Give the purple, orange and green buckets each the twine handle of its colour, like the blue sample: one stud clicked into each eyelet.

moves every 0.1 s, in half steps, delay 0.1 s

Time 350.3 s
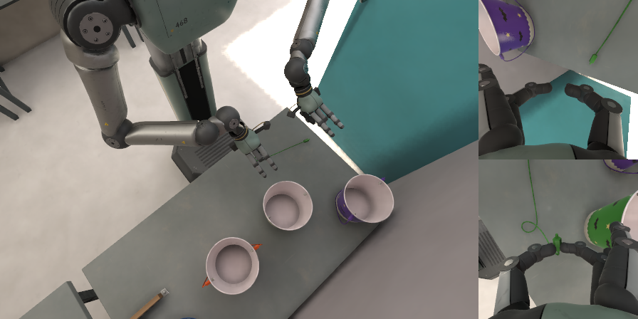C569 R519726338548587485536466413004t500488629i523584642m500510631r477585642e408685341 L572723368545578456453562562018t500519629i523399631m500483631r477400631e574656477

hold
Rt500519486i500498501m500470474r500498501
hold
Rt500520484m500469472r500498501
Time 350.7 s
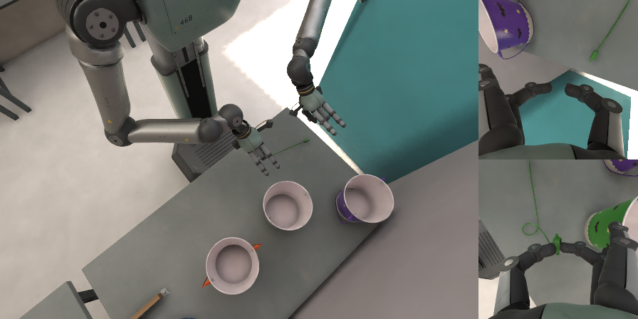C569 R521726340547587485536465413004t500488629i523582643m500510631r477583643e408685341 L574723369545578456453562562018t500519629i523399631m500483631r477400631e575656477

Ri500499500r500498501
Ri500498501m500468471
hold
Rt500521483m500468469r500498501
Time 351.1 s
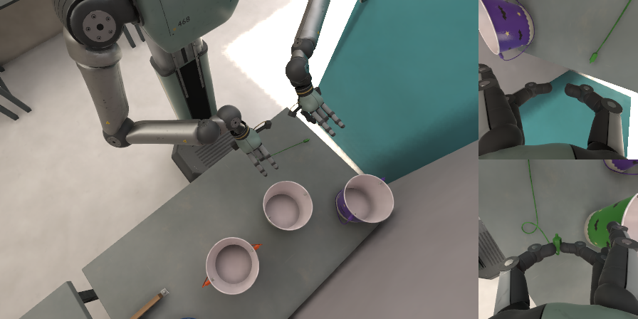C569 R521726339547587485536465413004t500488629i523581644m500510631r477581643e408685341 L573723368545578456453562562018t500519629i523399631m500483631r477400631e575656477

hold
Rt500522482i500498501m500467467r500498501 L496504499512516495500
L493514499530540486500
L493520499540554481500
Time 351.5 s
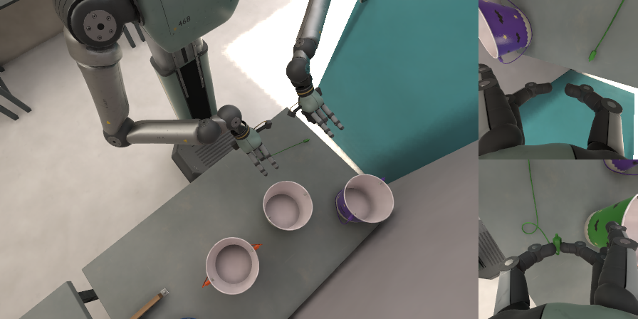C569 R521726339547587485536465413004t500488629i523579645m500510631r477579644e408685341 L573725368543580458465557574018t500519629i523399631m500483631r477400631e574658477

L494522500542560481500
L494520500543562484500
L494518500541562485500e490530460
Ri500499500r500498501 L494516500539564485500e500520453
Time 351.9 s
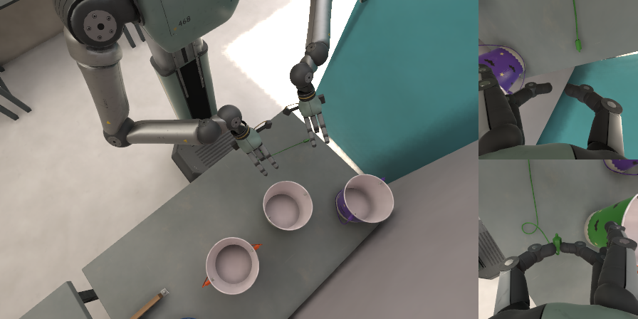C569 R521726339547587485536465413004t500488629i523579645m500510631r477579644e408685341 L572729368536587465512533594018t500519629i523399631m500483631r477400631e571664471

L496516499537564487500e506514450
L494516500537564490500
L494516500536568491500
L496516502533568492500
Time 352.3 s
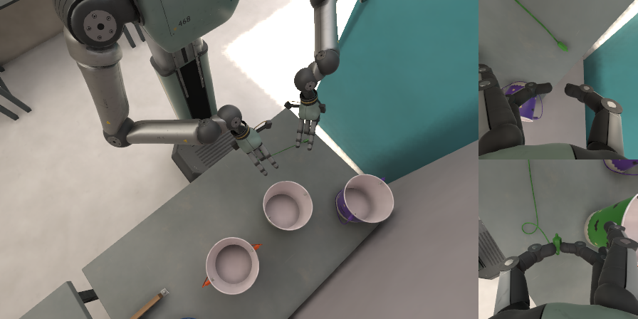C569 R521726339547587485536465413004t500488629i523577645m500510631r477578645e408685341 L571733368528592473559506581018t500519629i523399631m500483631r477400631e573665461

L497514500532568493500
L496514499531570495500e531476451
L496514499529570496500e545456449
L498514499527570496500e547448451
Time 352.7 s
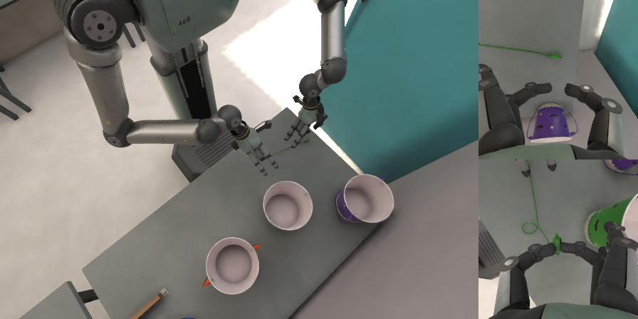C569 R521726339547587485536465413004t500488629i523578645m500510631r477578645e408685341 L570736368520596482591488539018t500519629i523399631m500483631r477400631e580660451

L498514499524572499500e536456454
L497514500524572502500e528462458
L496514502523572504500e516474459
L496514499520572504500e515474460
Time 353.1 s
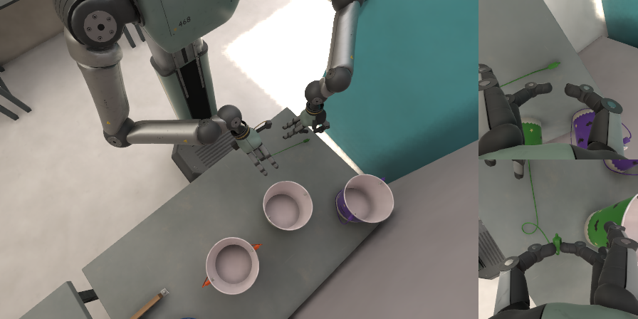C569 R521726339547587485536465413004t500488629i523578645m500510631r477578645e408685341 L570740368512599490598487484018t500519629i523399631m500483631r477400631e586651442

L496516499519574506500e512476461
L497516497518574507500e505484463
L496518499516574509500e501492464
L497520500514574509500
